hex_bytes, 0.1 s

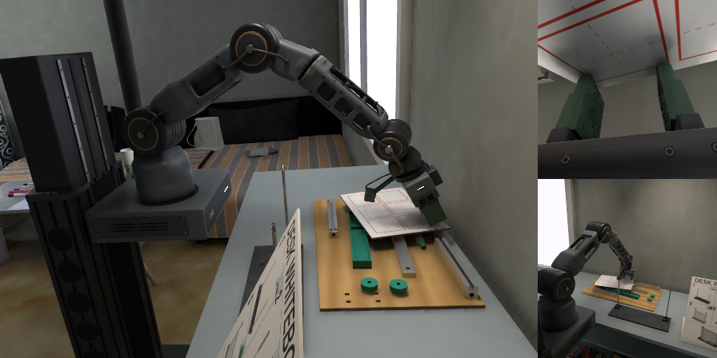R 324 384 804, 46 89 -1, 8 -3 100, 51. Base. Camera 446, -3 33 94, 100 9 0

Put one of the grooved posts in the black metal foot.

7FF8098068237FE80D76D800800800
